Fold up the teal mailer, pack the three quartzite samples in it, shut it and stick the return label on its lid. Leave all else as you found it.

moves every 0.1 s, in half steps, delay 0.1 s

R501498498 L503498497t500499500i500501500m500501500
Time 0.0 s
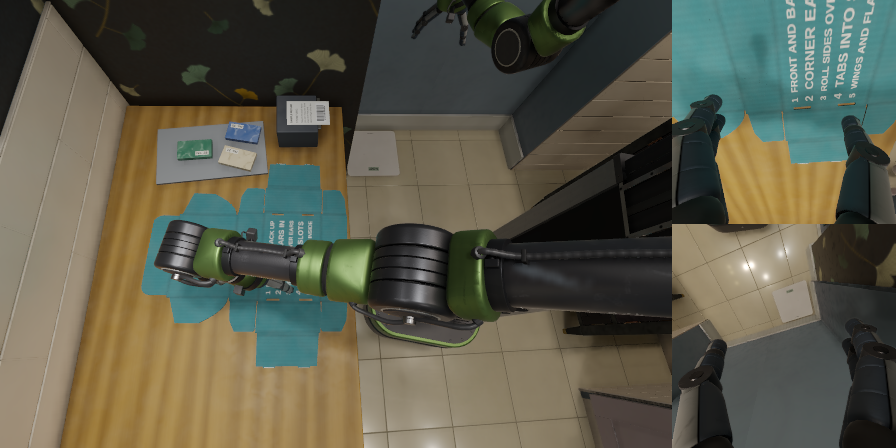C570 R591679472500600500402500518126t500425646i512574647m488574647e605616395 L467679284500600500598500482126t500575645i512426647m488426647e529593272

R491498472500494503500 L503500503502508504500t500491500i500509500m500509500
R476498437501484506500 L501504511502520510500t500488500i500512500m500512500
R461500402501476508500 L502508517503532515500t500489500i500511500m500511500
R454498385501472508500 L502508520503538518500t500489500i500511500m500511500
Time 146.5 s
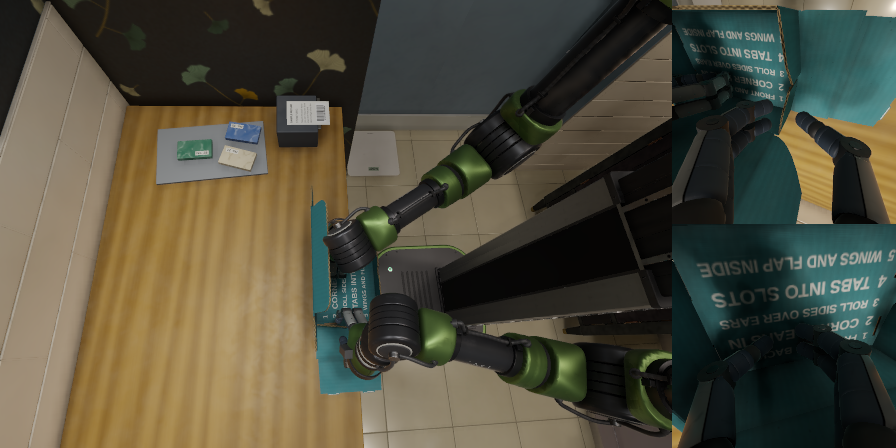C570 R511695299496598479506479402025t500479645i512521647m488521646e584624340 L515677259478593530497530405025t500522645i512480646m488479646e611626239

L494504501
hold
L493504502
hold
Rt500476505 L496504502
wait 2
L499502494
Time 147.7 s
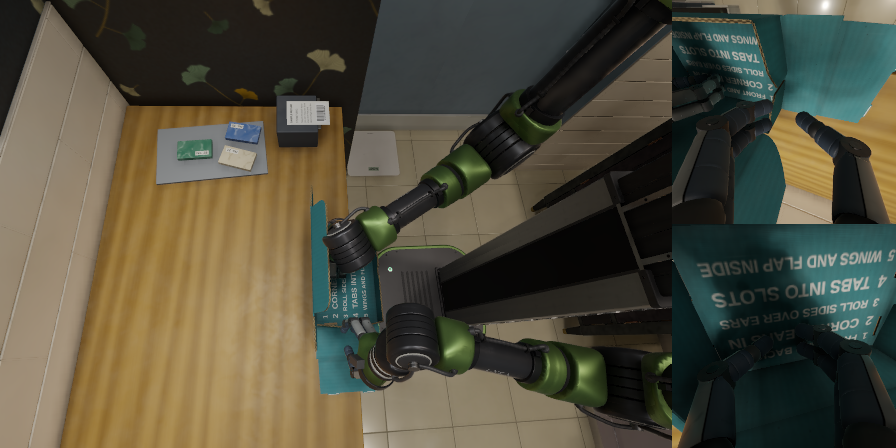C570 R511695299496598479506479402025t500479645i512521647m488521646e584624340 L522676248464590525494525403025t500522645i512480646m488480646e624624237

L563516438485490544500t500497499i500502499m500502499
L560530461483488546500t500501500i500499500m500499500
L557540477485488544500t500496499i500503500m500503500
L556546481485488544500t500500501i500501501m500501501
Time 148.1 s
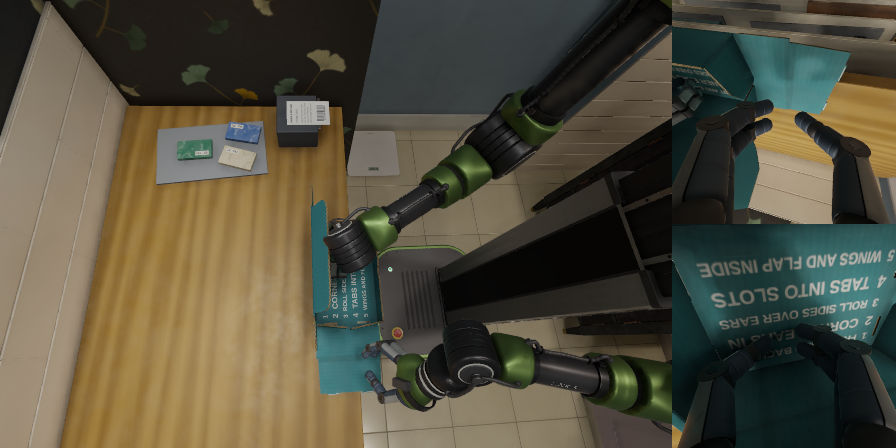C570 R511695299496598479506479402025t500479645i512521647m488521646e584624340 L532680241443581515496515401023t500521645i512480646m488480646e645617230

L556548481485488544500t500496499i500502499m500502499
L555548483485488544500t500501500i500499500m500500501
L552546483486488543500t500501500i500499500
L548542482487488541500t500502501i500499501m500499501
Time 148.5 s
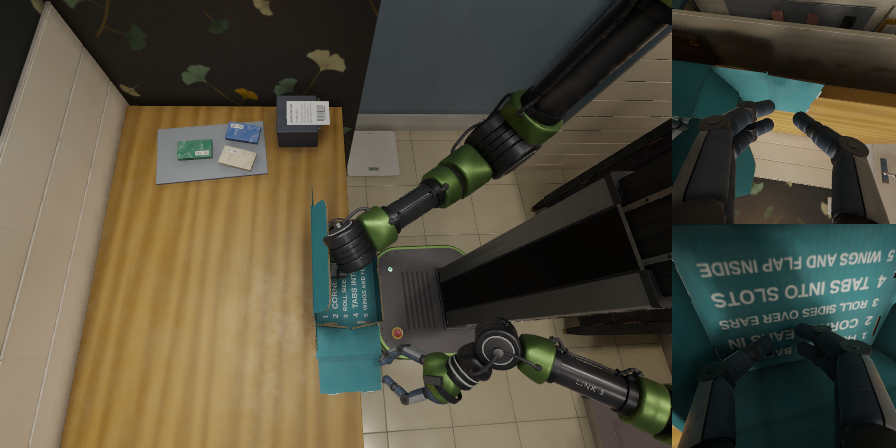C570 R511695299496598479506479402025t500479645i512521647m488521646e584624340 L542688238424565503500505400021t500519645i512481646m488481647e648611213

L531558484489490532500
L511586493
L480598499497498507500
L453594501
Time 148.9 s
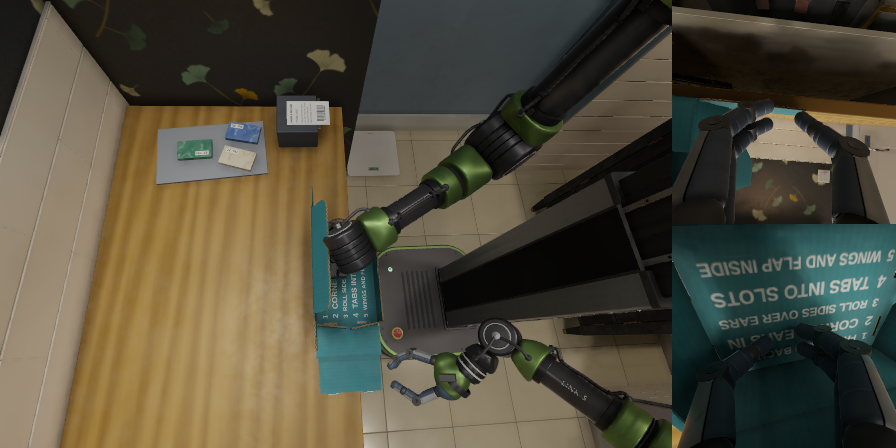C570 R511695299496598479506479402025t500479645i512521647m488521646e584624340 L545700236415553497504501400023t500521645i512481647m488481647e636615207

L444550493501500493500
L449498484501500483500
L460460473504506473500
L467446468509512466500
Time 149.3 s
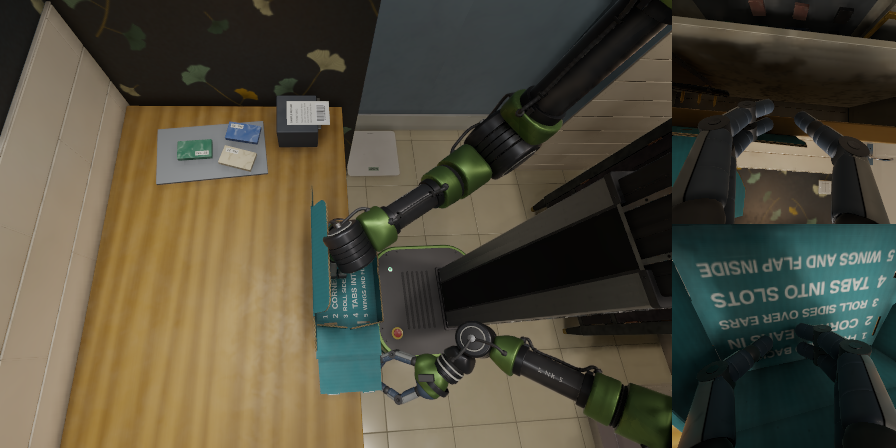C570 R511695299496598479506479402025t500479645i512521647m488521646e584624340 L538704234419559498503501400023t500521645i512481647m488481647e641617222

L467436474513514464500
L467424486513512464500
L468418502512512466500m500501499
L471418517514510467500
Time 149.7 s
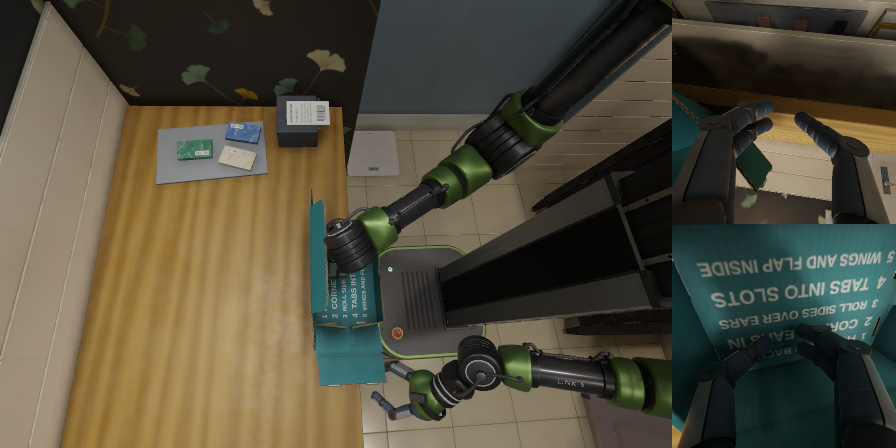C570 R511694299496598479506479402025t500479645i512521647m488521646e584624340 L534692230433574509497509400023t500521645i512481647m488481647e649615236

L474424533512510469500
L474432548511508473500
L475440559510508475500
L475444565510506478500
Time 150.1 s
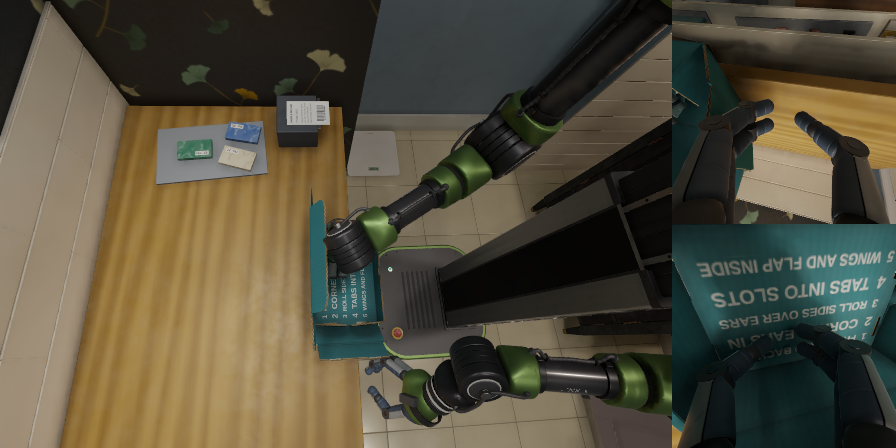C570 R511694299496598479506479402025t500479645i512521647m488521646e584624340 L530680237446583517494516401022t500521645i512481647m488482646e645617236

L480456553509506482500
L488476534m500499501
L493492515502502494500
hold
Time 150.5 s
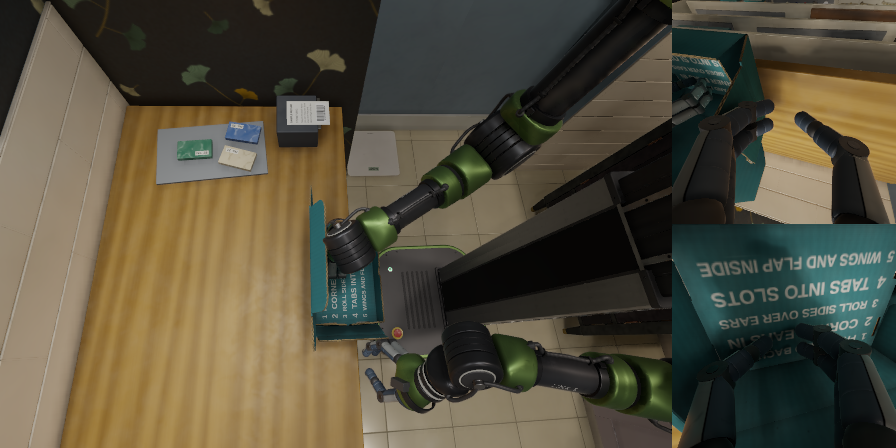C570 R511694299496598479506479402025t500479645i512521647m488521646e584624340 L529674244453586522493520402023t500521645i512481647m488481647e640619234

hold
hold
L487492516502500491500
L480482530507502482500
L475474544509504476500
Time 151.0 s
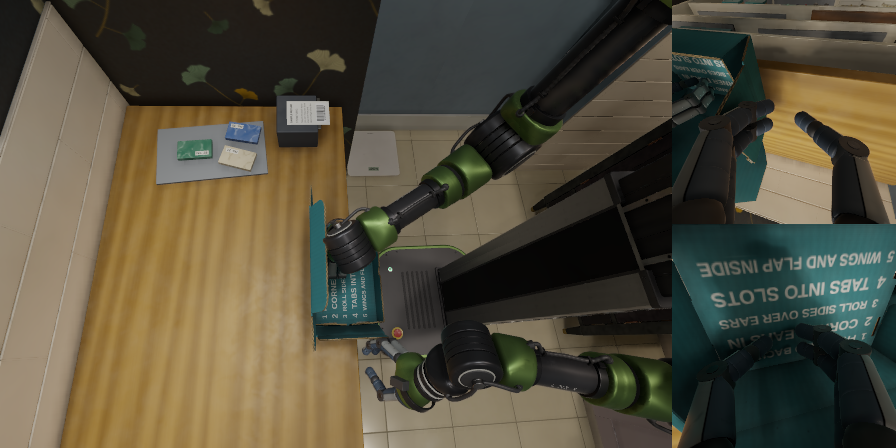C570 R511694299496598479506479402025t500479645i512521647m488521646e584624340 L528673246456587523493522403023t500521645i512481647m488481647e637620234

L475474549510506475500
L477480554512506476500
L480488556512504479500i500499500
L485496557509504479500
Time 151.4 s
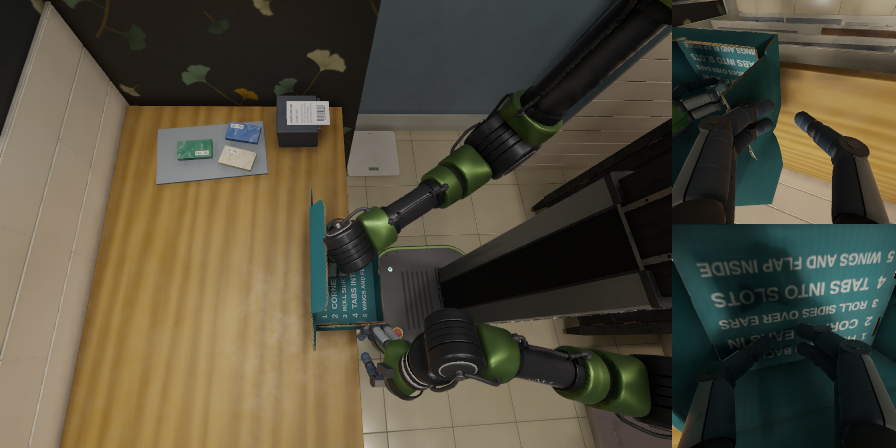C570 R511695299496598479506479402025t500479645i512521647m488521646e584624340 L525669253468590529494528404022t500521645i512481647m488481647e626624235

L489504558505502481500
L490514556500500482500
L491524552494498485500i500498500
L492530535490498487500
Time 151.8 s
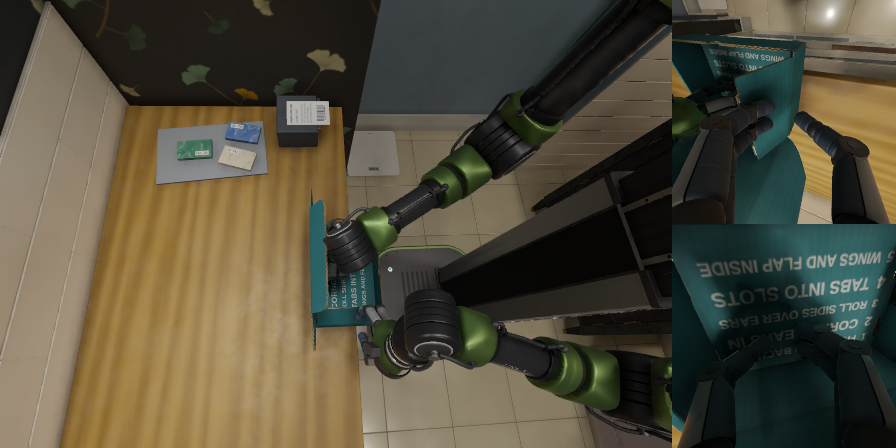C570 R511694299496598479506479402025t500479645i512521647m488521646e584624340 L524670263477592531496531405022t500521645i512483646m488481647e617625236

L493534518490498490500i500496501
L495534503i500495502
L495534493500500497500
L496534489506502499500
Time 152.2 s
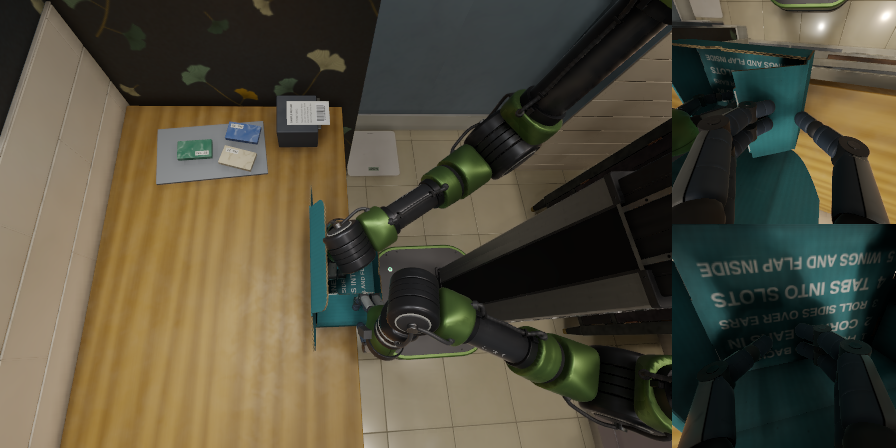C570 R511695299496598479506479402025t500479645i512521647m488521646e584624340 L524675266482595527498527404023t500521645i512480646m488481647e614626237

L496536486513502500500
L494536488523504500500
L494536488528504500500i500502500
L495538491527504501500i500503500
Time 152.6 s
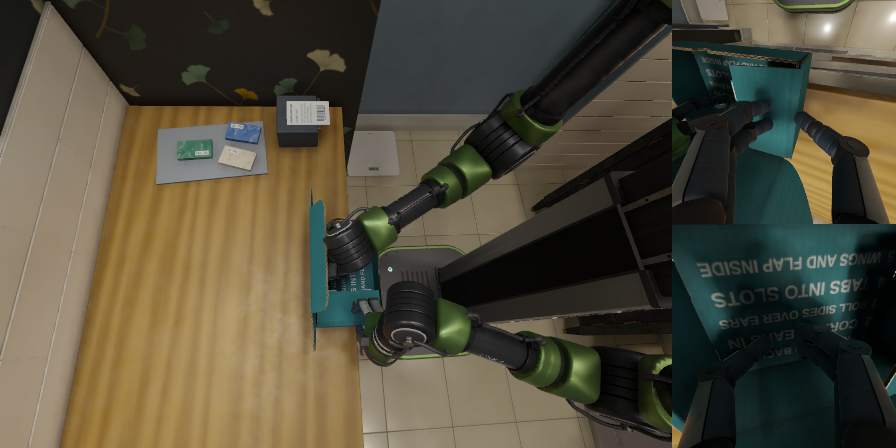C570 R511695299496598479506479402025t500479645i512521647m488521646e584624340 L524680264483592536497536407025t500521645i512476648m488481647e617625237

L497538495522504502500i500505499
L496536499512502504500i500506499
L497536500502500507500m500499500
L497538503491498508500i500506499
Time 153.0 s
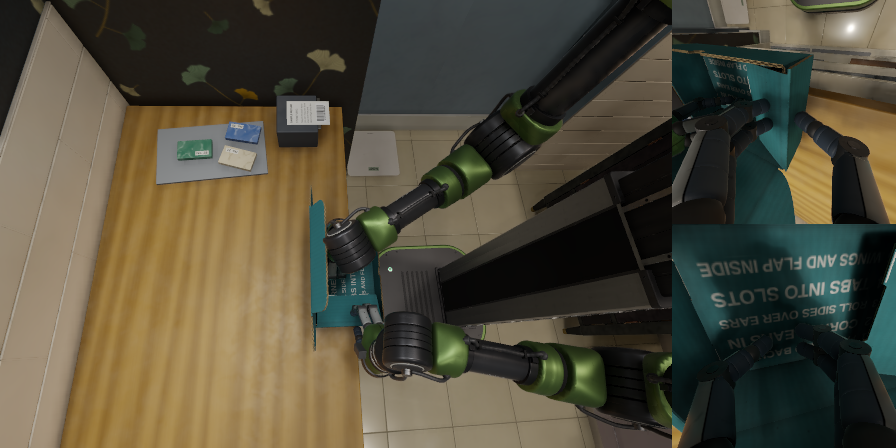C570 R511694299496598479506479402025t500479645i512521647m488521646e584624340 L524685263482587547494546412025t500521645i512477647m488481647e619625238

L499540504484496510500t500501500i500505499
L498538506478496511500t500502500m500499499
L499536507474494513500t500502500m500499499
L498534509467492512500t500502500i500505498
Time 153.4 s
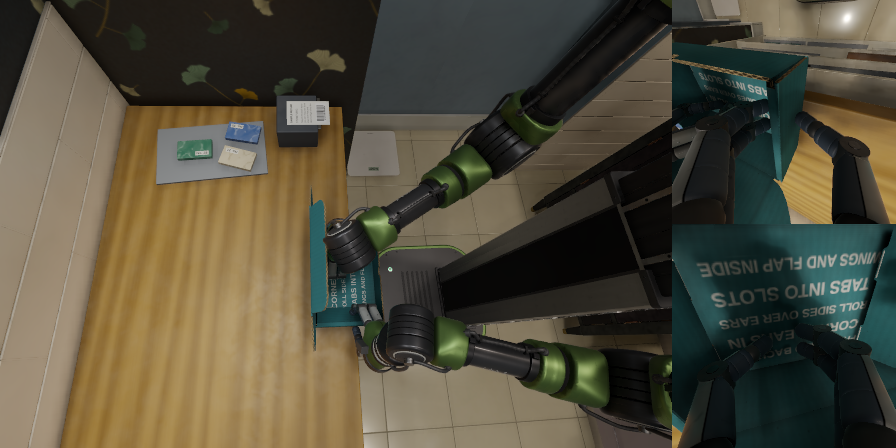C570 R511695299496598479506479402025t500479645i512521647m488521646e584624340 L524691264476589539494538408027t500522646i512478647m488479647e620625236

L498532509466490511500t500499500i500504499
L496524505475494508500t500493498i500506498m500505499
L496514499491498505500t500485495i500511497m500511497
L495510496503502503500t500479491i500517494m500516495
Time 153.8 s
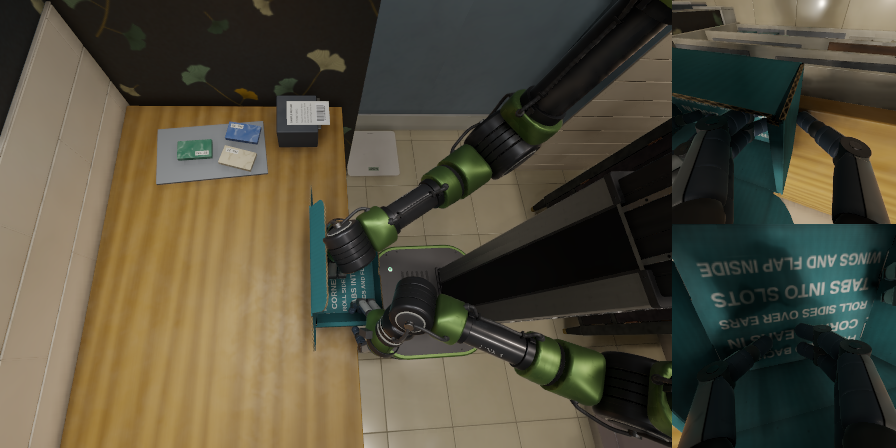C570 R511695299496598479506479402025t500479645i512521647m488521646e584624340 L524695265470593523496522403023t500520645i512479646m488481646e618625234

L497508495507502501500t500478490i500520493m500516494
L497508495507502501500m500516494
L497506495506502499500i500521493m500517494
Lt500481492
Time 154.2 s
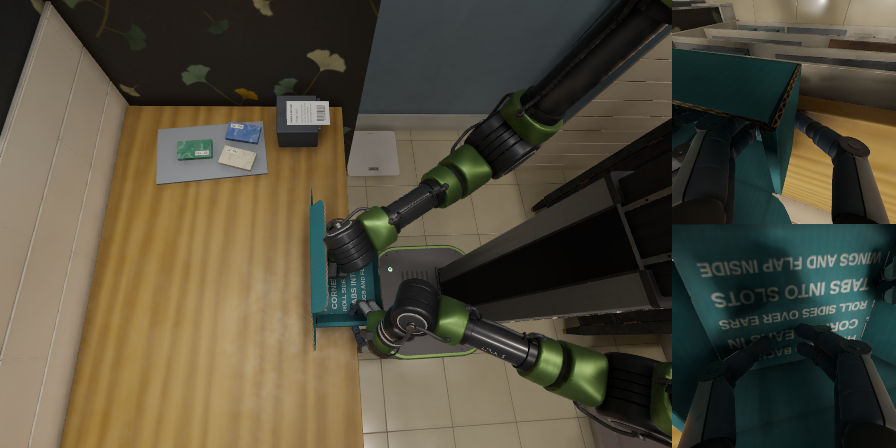C570 R511695299496598479506479402025t500479645i512521647m488521646e584624340 L524695265469591526495526404020t500518644i512479646m488481646e620625234

L497504495
L497502495
hold
L497502495
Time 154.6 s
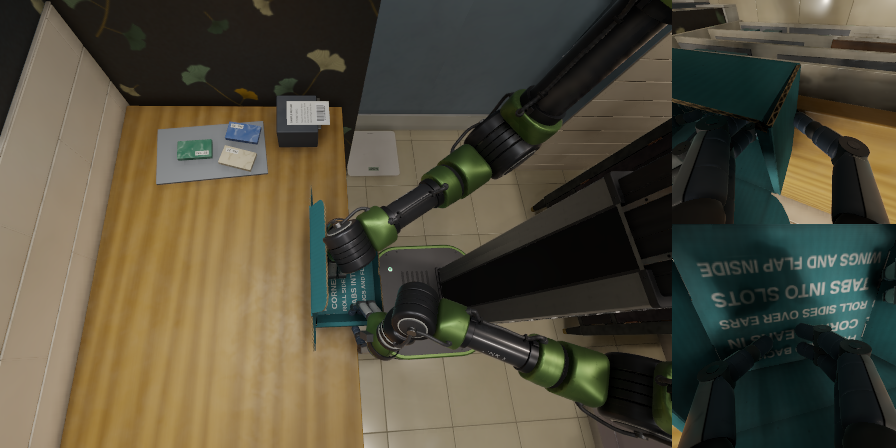C570 R511695299496598479506479402025t500479645i512521647m488521646e584624340 L524695264469591527494527404020t500517643i512479646m488481646e620625234

hold
L497502495
hold
hold
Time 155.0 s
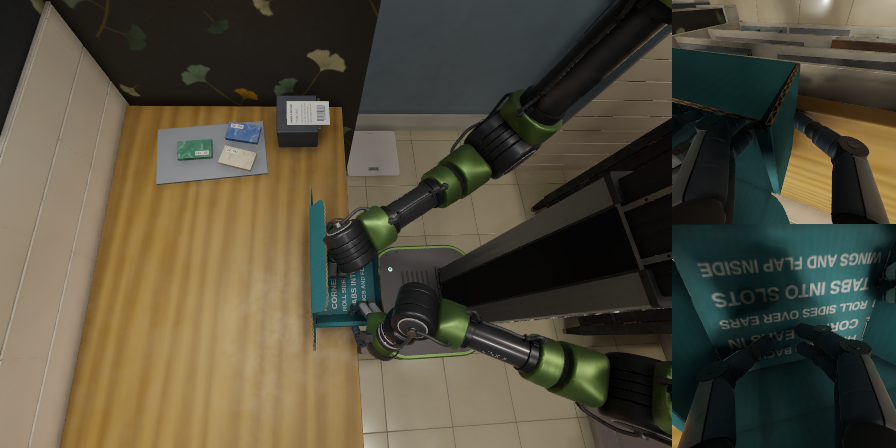C570 R511695299496598479506479402025t500479645i512521647m488521646e584624340 L524695264469591527494527404020t500517643i512479646m488481646e620625234

Lt500483493i500522492m500518493
hold
hold
hold
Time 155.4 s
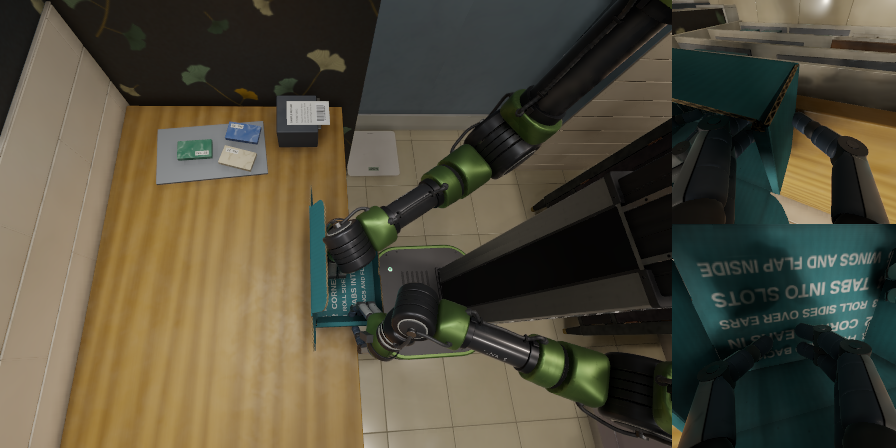C570 R511695299496598479506479402025t500479645i512521647m488521646e584624340 L524695264469591527494527404016t500516643i512482645m488484645e620625234

Rt500476504 Li500517493m500514494
hold
hold
hold
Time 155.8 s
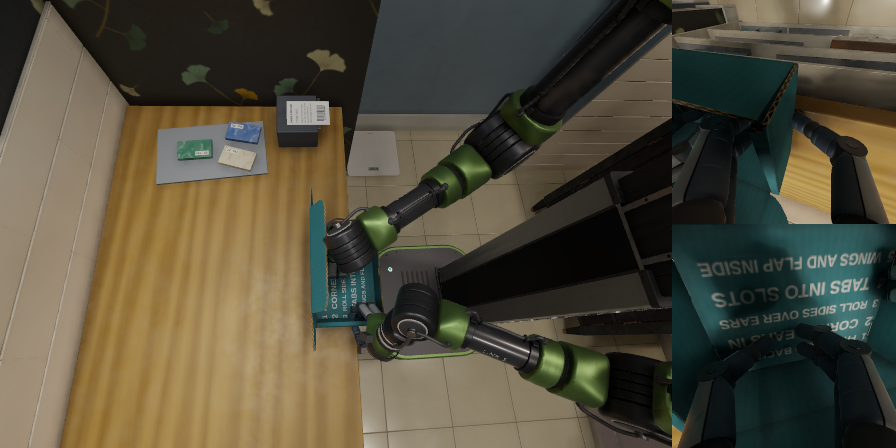C570 R511695299496598479506479402025t500479645i512521647m488521646e584624340 L524695264469591527495527404013t500515643i512485644m488486644e620625234

Lt500483493m500514495
hold
hold
hold
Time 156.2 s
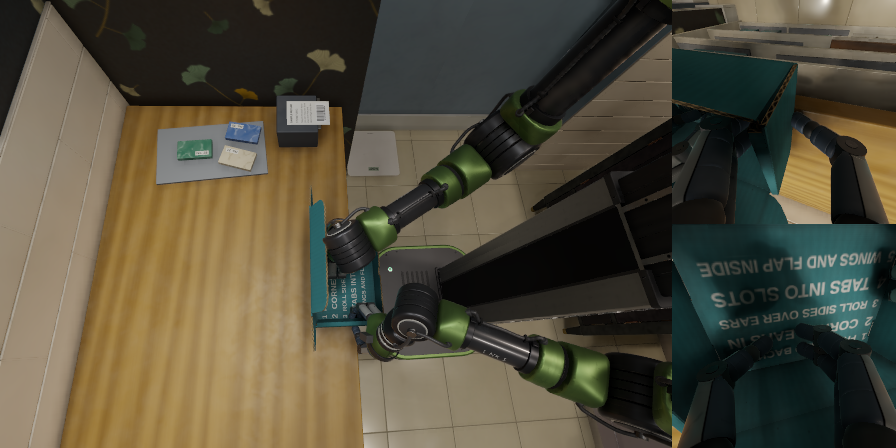C570 R511695299496598479506479402025t500479645i512521647m488521646e584624340 L524695264469591527495527404012t500515643i512485644m488486644e620625234

hold
hold
hold
hold
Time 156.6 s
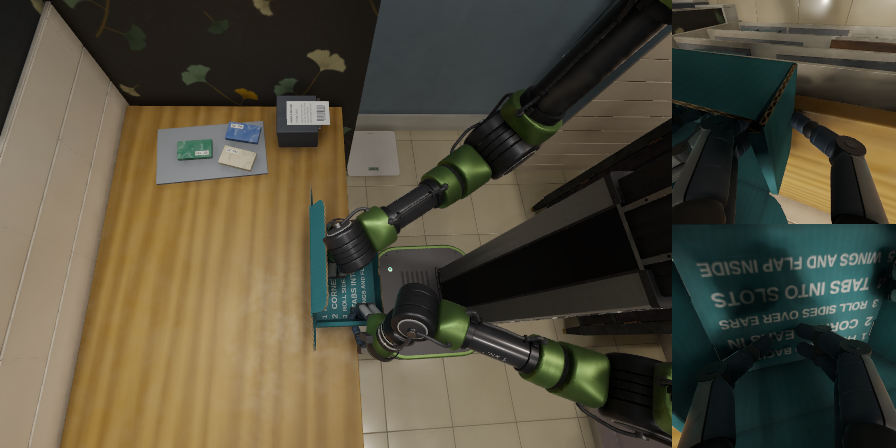C570 R511695299496598479506479402025t500479645i512521647m488521646e584624340 L524695264469591527494527404011t500514643i512486644m488487644e620625234

hold
Rt500477505
Lt500483493i500515495m500514495
hold
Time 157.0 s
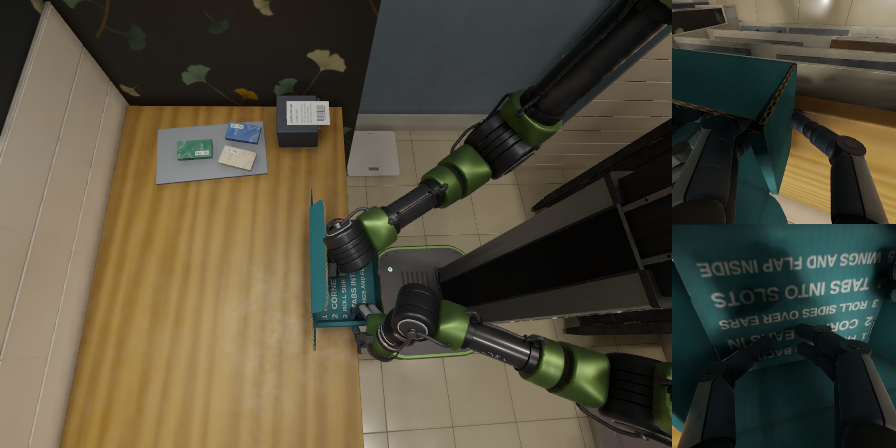C570 R511695299496598479506479402025t500479645i512521647m488521646e584624340 L524695264469591527494527404010t500514643i512486644m488487644e620625234

hold
Lt500482492i500515495m500514494
hold
Lt500481491
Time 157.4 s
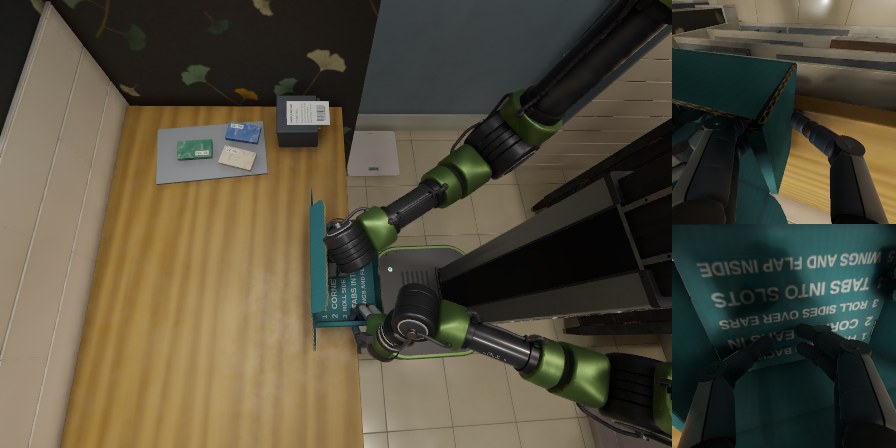C570 R511695299496598479506479402025t500479645i512521647m488521646e584624340 L524695263469591527494527404007t500514644i512489644m488489644e620625234

hold
Lt500487495i500507498m500508497
R503528503 Lt500488496i500506498m500507498
R503518503
R502510504t500478505 Lt500487495i500507498m500508497
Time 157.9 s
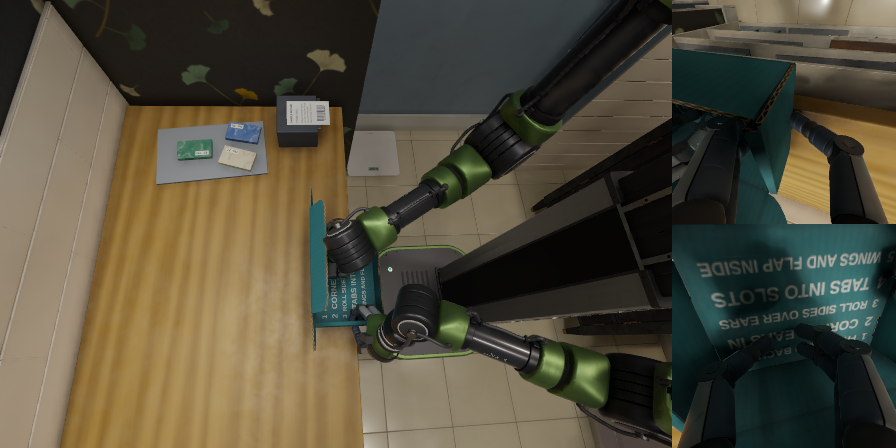C570 R511694298496598479506479402026t500478646i512521647m488521646e585624340 L524695263469591527494527404007t500513644i512490644m488490644e621625234

R502502504t500479504
R502490507 Lt500486494i500510497m500510496
R503478503494498501500t500495501i500499500m500498500 Lt500487495i500509497
R510468485485498506500t500511497i500498499m500499500 Lt500485493i500511496m500511495
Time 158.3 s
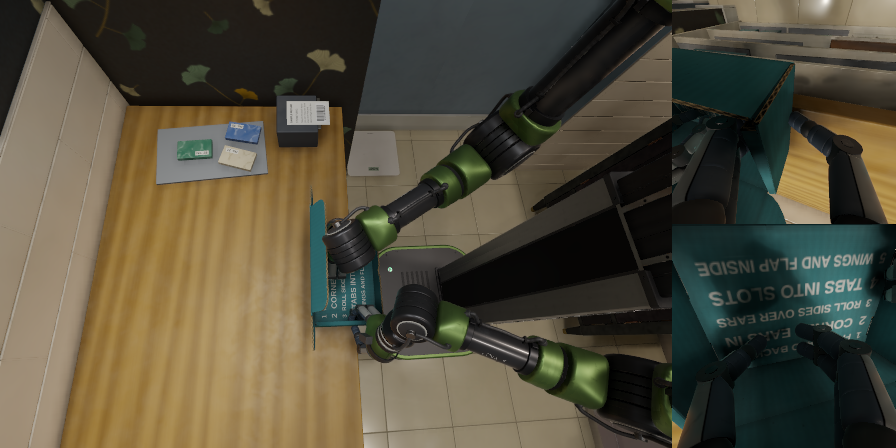C570 R511692299497597477506478403039t500465649i512520647m488521646e586625341 L523695263469591527494527404006t500513644i512489645m488489644e621625234

R515458463471498513500t500522494i500494498m500495499 Lt500483492i500512495m500513495
R520454447465500515500t500525491i500489497m500491497 Lt500480490i500514494m500514494
R519454441460502514500t500504500i500499501m500499501 Lt500486494i500509497m500510496
R508456442461506507500t500499501i500501501m500500501 Lt500489495i500508497
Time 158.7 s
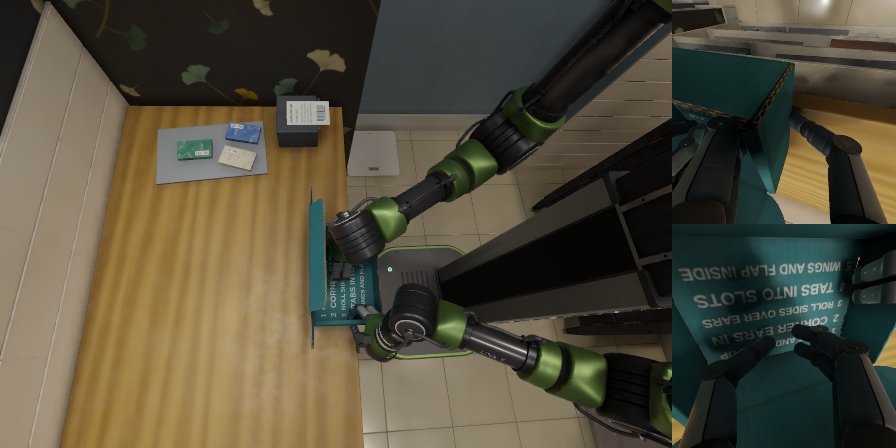C570 R513685291490591461508461408008t500489643i512513645m488515645e592626345 L524695264469591527494527404005t500512644i512490645m488490644e621625234

R497458443463512498500t500503500i500498500m500496500
R490460443462516493500t500499501i500501501m500500501 Lm500509496
R487460440462518490500t500503499i500497499m500498499
R488468436462518490500t500497502i500500501m500500501
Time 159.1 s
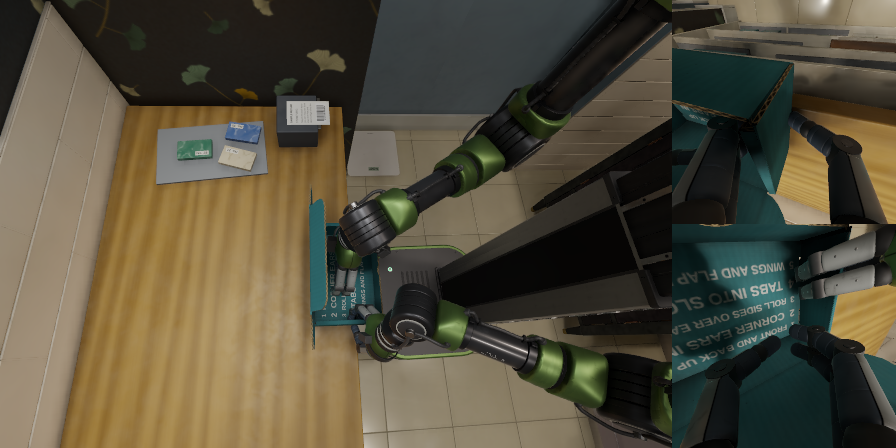C570 R512678280488581442500442419010t500487644i512514646m488515646e591626345 L523695264469591527494527404005t500512644i512490645m488490644e621625234

R488474429461518491500
R486484419461518494500
R487494415463518495500
R492508437473512496500
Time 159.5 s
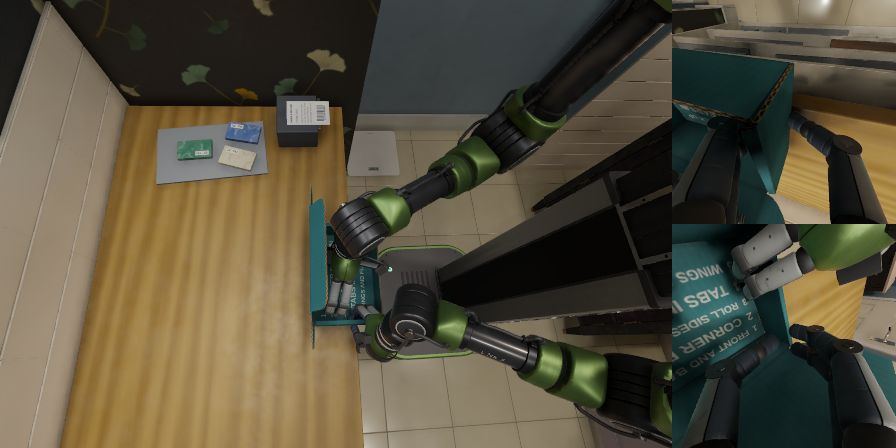C570 R510674269485569429490427432012t500485646i512514647m488514647e588625343 L523695264469591527494527404005t500512644i512490645m488490644e621625234

R496520466
R500524490
R502524501
R503524505t500498500
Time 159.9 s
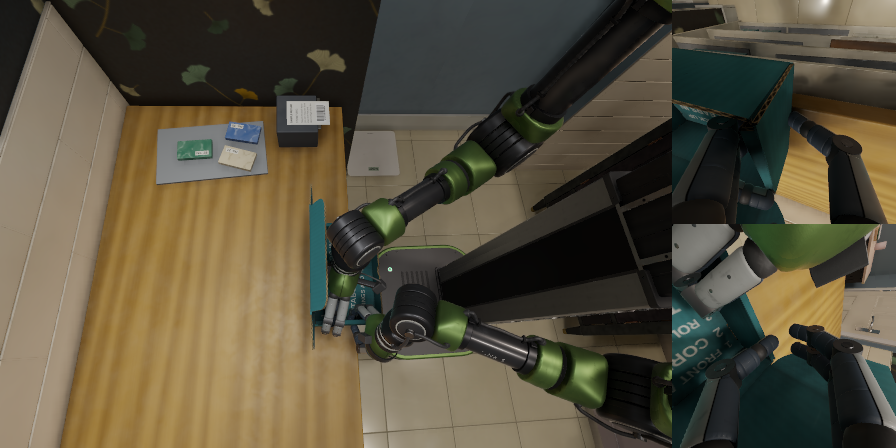C570 R508677262483562423487422439010t500487645i512514647m488514647e587625342 L523695263469591527494527404005t500512644i512490645m488490644e621625234

R504526508
R505528507t500492502 Lt500486494i500511495m500512495
R505528507t500488504 Lt500484492i500513494m500514494
R503528505t500484506 Lt500482491i500515493m500515493
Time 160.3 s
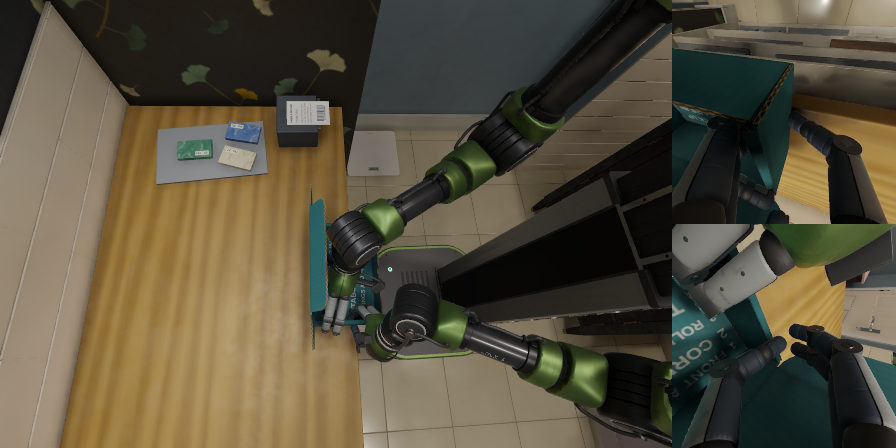C570 R509679263483562423487421440000t500497640i512514647m488514647e588625342 L524695264469591527494527404005t500512644i512490645m488490644e620625234

R503528505t500480508
R505526504t500476509 Lm500515493
R505524504t500472510
Rt500468511
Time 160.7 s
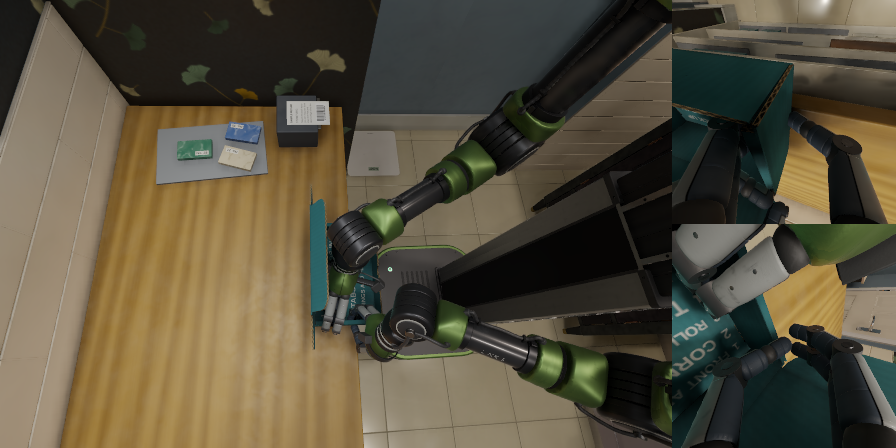C570 R509680263483561423487421440000t500500639i512514647m488514647e588625343 L524696263469591527494526404004t500511644i512490645m488490644e620625234

Rt500465511
Rt500462511
Rt500459511
Rt500456510
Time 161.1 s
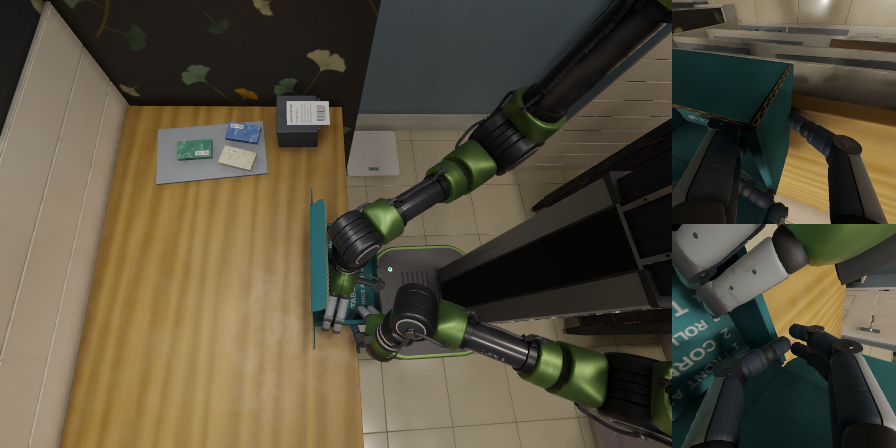C570 R509680263483561423487421440000t500498640i512514647m488514647e588625343 L524696264469591527494526404004t500511643i512490645m488490645e620625234

Rt500455509
R500520500t500455509
R494506498
R491496498
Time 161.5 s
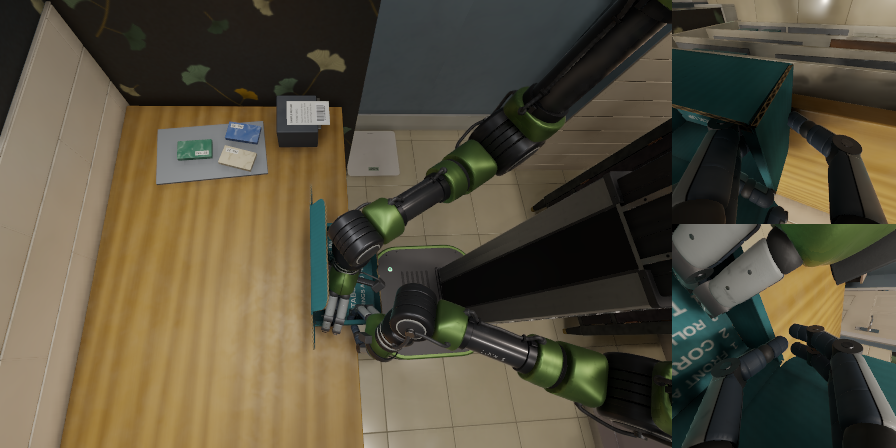C570 R509679263483561423487421440004t500493643i512514647m488514647e587625342 L524696264469591527494526404004t500511643i512490645m488490645e620625234

R491488498t500459507
R494482501
R499474502
R502474523510498503500t500473502i500502500m500501500 L500498500
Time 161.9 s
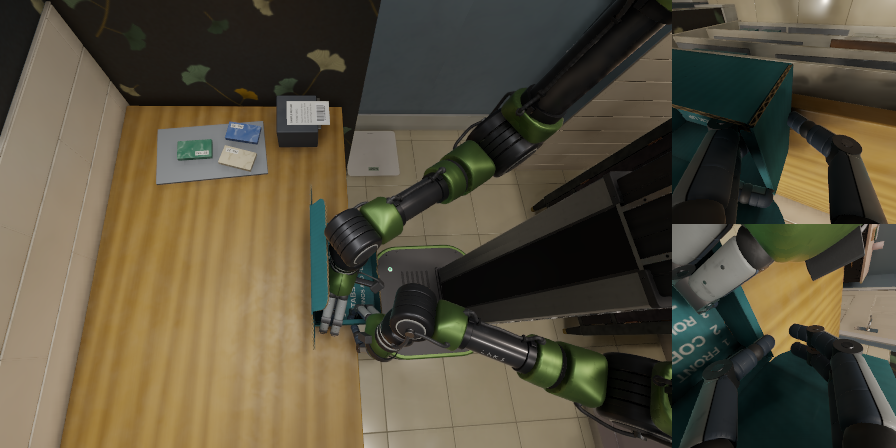C570 R507674262483562423487421440024t500473649i512514647m488514647e586625342 L523696264469591527494527404004t500511643i512490645m488490645e620625234

R507482558522492508500t500480501 L496498499
R513492588533486514500t500490499i500503500m500503500 L487498500
R512494603539484516500t500519497 L476498501
R502498592538484513500t500488497i500501499m500501499 L466498501t500484493m500516492
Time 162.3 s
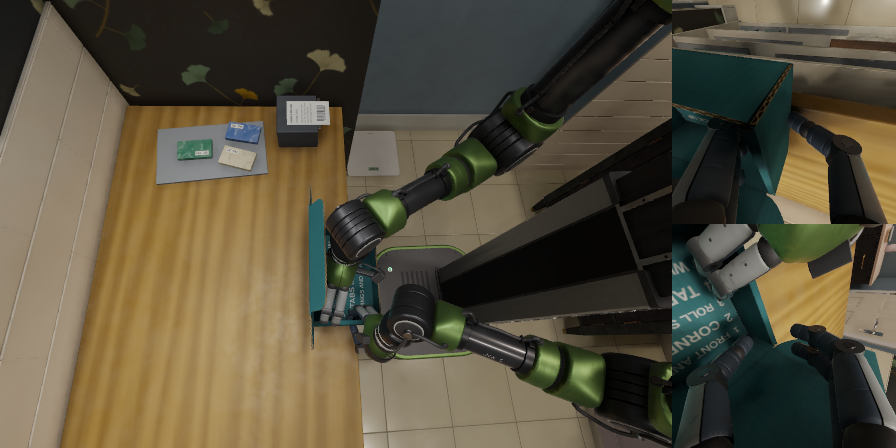C570 R508672272483570431493429430043t500457649i512516647m488516647e590626344 L522696263470591527494527404004t500511643i512490645m488490645e619625235

R484504564536488506500t500486497i500504500m500505500 L454498499
R467506538531490500500t500493497 L447500498
R455508520529494496500t500506498 L442500499
R452508518529494496500t500510499 L442500499
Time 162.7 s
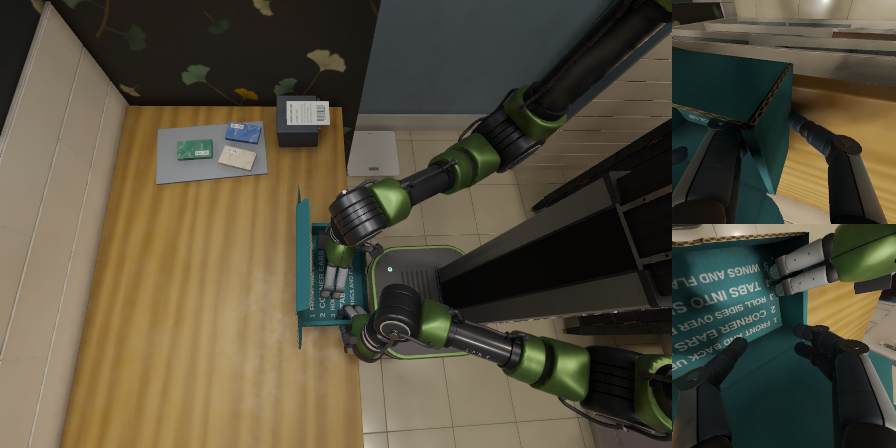C570 R504673283486583446501446416049t500454646i512520646m488521647e586625342 L513696263470591527494527404004t500511643i512490645m488490645e612626238

R453508516529494496500t500512500 L444498499
R455508517529494496500t500512500 L449498500
R456508519528494494500t500512500 L454498499
R455508517528494494500t500512500 L463498501
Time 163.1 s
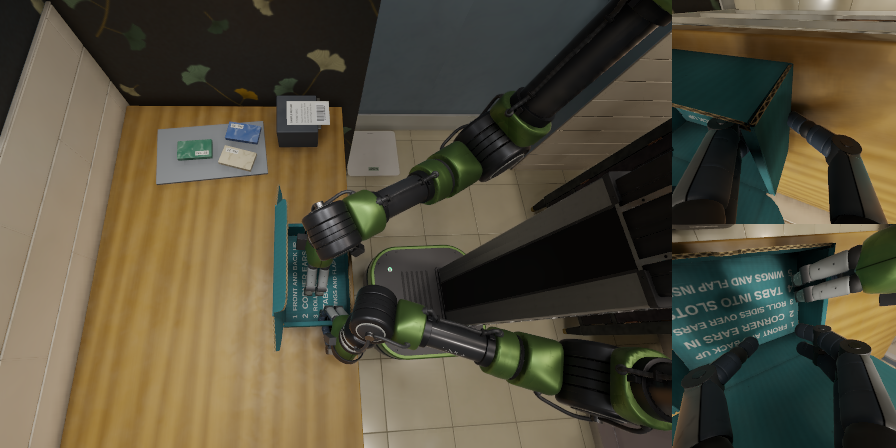C570 R496675286490591461503461408036t500468645i512520646m488521647e576622336 L503696263470591527494527404004t500511643i512490645m488490645e603626241

R455508517528494494500t500504499i500497499m500496499 L474498500
R457516514527496496500t500512496i500490497m500489497 L484498500
R466532511520496498500t500502500i500501500m500499500
R472548506511498499500t500508499i500497499m500497499
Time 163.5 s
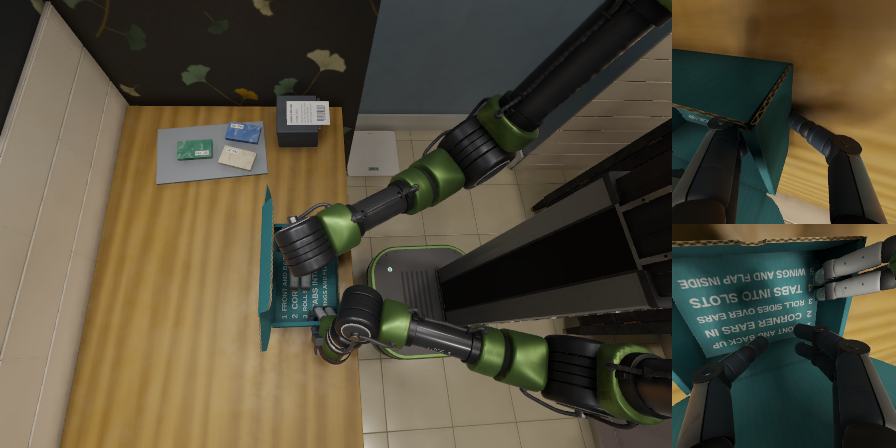C570 R489677289494596473505474404020t500478643i512515645m488515645e567618331 L500696263470591527494527404004t500511643i512490645m488490645e600626242

R476562504t500499502i500506502m500506502
R477568502m500505501
R480572502i500504501
R486562501
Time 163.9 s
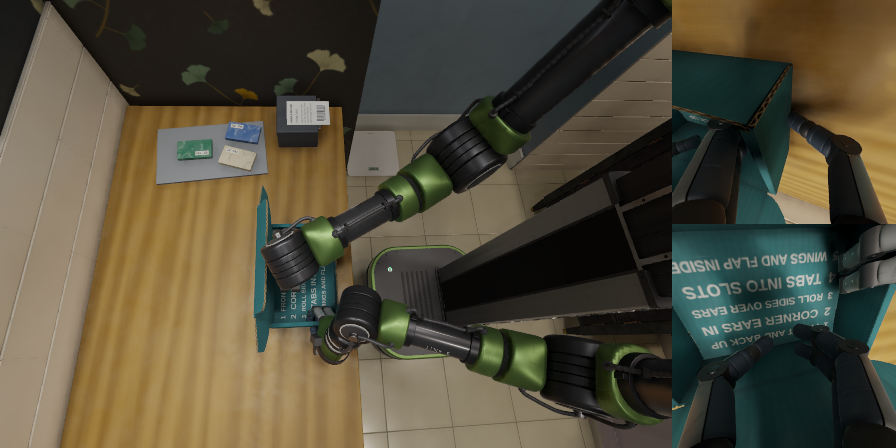C570 R484689289495597477506477403025t500478645i512520647m488520647e561615328 L500695263469591527494527404004t500511643i512490645m488490645e600626242

R493548502
R499532502
R502524501
R503526500
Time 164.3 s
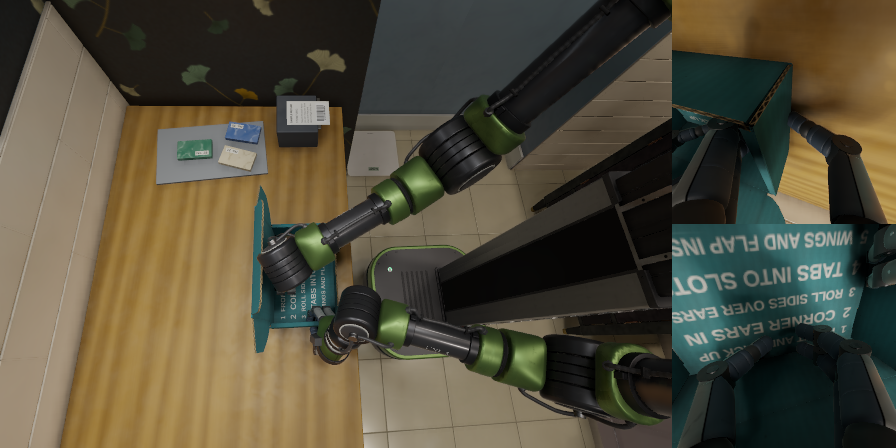C570 R482695290494597477505477403023t500481644i512521647m488521647e559613327 L500696263469591527495527404004t500511644i512490645m488490645e600626242

R503530497t500496502
R504532495t500494503
Rt500492504
Rt500491505
